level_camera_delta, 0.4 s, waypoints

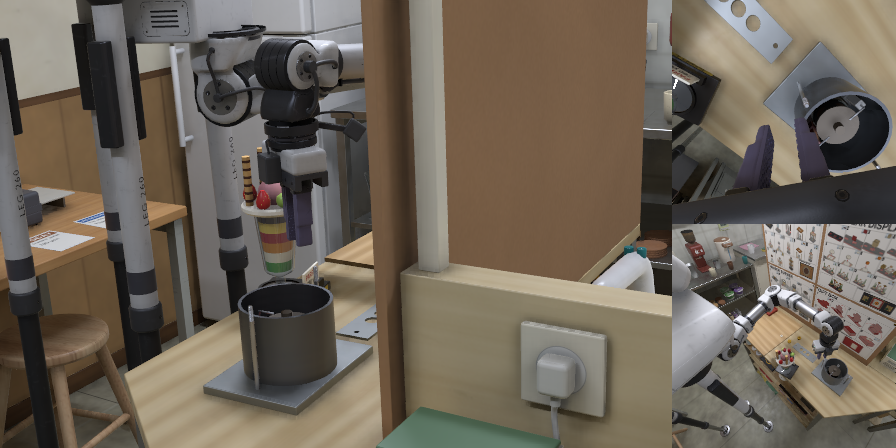R -72 389 1232, 0 100 0, 43 0 -90, 22. Base. Camera 551, -2 29 96, 100 6 0

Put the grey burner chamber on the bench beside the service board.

R468514471500521500500 B500500500
